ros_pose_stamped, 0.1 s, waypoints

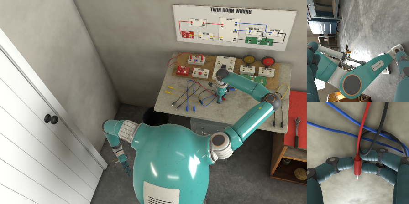R 498 -176 858, -1 -1 -100, 99 -16 -1, 10, tips 0 -15 128, 12 12 129, -12 12 129. L 23 370 455, -68 -63 -38, 25 29 -93, 126, tips 0 75 145, 12 -74 147, -12 -74 147. Base. Camera -509 -291 2340, 50 29 -82, 29 -94 -16
right_pose: {position: {x: 0.4978, y: -0.1763, z: 0.8578}, orientation: {x: 0.761, y: 0.648, z: -0.007, w: 0.002}}
right_gripper: {position: 0.0097}
right_thumb: {thumb_x: 0.0000, thumb_y: -0.0147, thumb_z: 0.1282}
right_index: {index_x: 0.0115, index_y: 0.0118, index_z: 0.1289}
right_middle: {middle_x: -0.0115, middle_y: 0.0124, middle_z: 0.1292}
left_pose: {position: {x: 0.0232, y: 0.3699, z: 0.4550}, orientation: {x: -0.315, y: -0.768, z: 0.506, w: 0.235}}
left_gripper: {position: 0.1261}
left_thumb: {thumb_x: 0.0000, thumb_y: 0.0751, thumb_z: 0.1454}
left_index: {index_x: 0.0115, index_y: -0.0741, index_z: 0.1465}
left_middle: {middle_x: -0.0115, middle_y: -0.0741, middle_z: 0.1465}
base: {forward: 0.0000, left: 0.0000, turn_left: 0.000}

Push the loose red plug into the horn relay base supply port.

right_pose: {position: {x: 0.4983, y: -0.1765, z: 0.8528}, orientation: {x: 0.761, y: 0.648, z: -0.009, w: 0.001}}
right_gripper: {position: 0.0199}
right_thumb: {thumb_x: 0.0000, thumb_y: -0.0165, thumb_z: 0.1301}
right_index: {index_x: 0.0115, index_y: 0.0201, index_z: 0.1307}
right_middle: {middle_x: -0.0115, middle_y: 0.0184, middle_z: 0.1312}
left_pose: {position: {x: 0.0242, y: 0.3696, z: 0.4550}, orientation: {x: -0.315, y: -0.768, z: 0.506, w: 0.235}}
base: {forward: 0.0003, left: 0.0004, turn_left: 0.000}
